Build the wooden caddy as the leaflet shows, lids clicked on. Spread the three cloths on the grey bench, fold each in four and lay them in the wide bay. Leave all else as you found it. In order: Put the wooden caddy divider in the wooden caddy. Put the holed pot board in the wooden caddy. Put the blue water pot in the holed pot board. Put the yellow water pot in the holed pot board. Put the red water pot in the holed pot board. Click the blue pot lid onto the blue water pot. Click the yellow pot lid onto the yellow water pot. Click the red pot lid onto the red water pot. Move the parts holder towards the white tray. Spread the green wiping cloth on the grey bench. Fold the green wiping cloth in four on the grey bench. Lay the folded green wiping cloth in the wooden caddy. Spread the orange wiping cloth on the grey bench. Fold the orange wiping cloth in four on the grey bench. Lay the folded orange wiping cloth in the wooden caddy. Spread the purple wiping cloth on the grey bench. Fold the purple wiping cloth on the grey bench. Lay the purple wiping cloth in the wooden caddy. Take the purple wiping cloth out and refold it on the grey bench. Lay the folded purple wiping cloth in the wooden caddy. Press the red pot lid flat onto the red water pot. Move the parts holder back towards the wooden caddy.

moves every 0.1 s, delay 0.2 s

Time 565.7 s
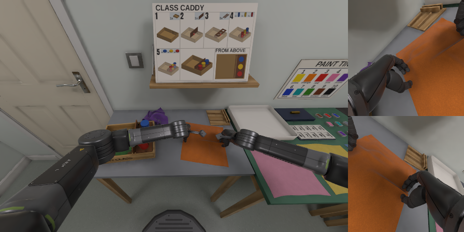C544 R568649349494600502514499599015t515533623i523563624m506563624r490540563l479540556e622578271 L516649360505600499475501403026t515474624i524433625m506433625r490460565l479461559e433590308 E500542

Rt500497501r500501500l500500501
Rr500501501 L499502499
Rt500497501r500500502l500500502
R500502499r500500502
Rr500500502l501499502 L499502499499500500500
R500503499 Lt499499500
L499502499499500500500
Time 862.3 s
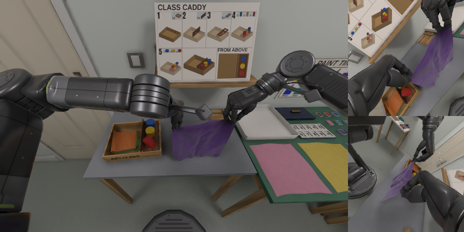C544 R552581329494600499401494490000t512543624i523547625m506556628r490543556l478541551e623554276 L500581325502600505468505405000t517462626i526448626m508450626r490457556l478459551e412540310 E500542

hold
hold
hold
hold
hold
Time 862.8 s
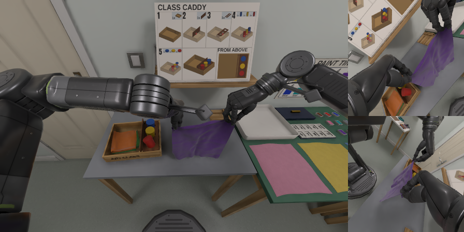C544 R552581329494600499401494490000t512543624i523547625m506556628r490543556l478541551e623554276 L500581325502600505468505405000t517462626i526448626m508450626r490457556l478459551e412540310 E500542

hold
hold
hold
hold
R502500496 L499500497
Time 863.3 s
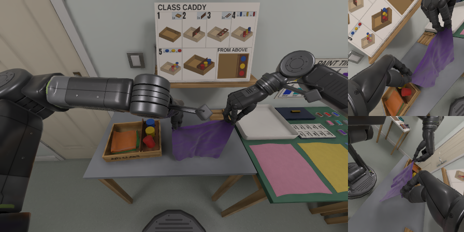C544 R552581329494600499401494490000t512543624i523547625m506556628r490543556l478541551e623554276 L500581325502600505468505405000t517462626i526448626m508450626r490457556l478459551e412540310 E500542

R503500493 L500500493499500501500
R503500491 L502500490
R503501491 L502500489498500501500
R504501491 L502501489
R504501490 L502501489498500501500
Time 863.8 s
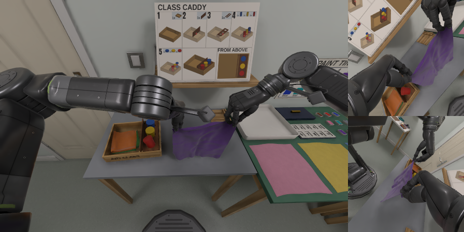C544 R553581327495600499401494490000t512543624i523547625m506556628r490543556l478541551e624554274 L501581323501600504468504405000t516462626i526448626m508450626r490457556l478459551e413540310 E500542

R503500488 L502501488498500501500
R504501488 L503501487498500501500
R504501487 L503501486498500501500e508496502
R505501487 L503501486498500501500e509493501
R504500486500501499500 L504501486498500501500e509495502
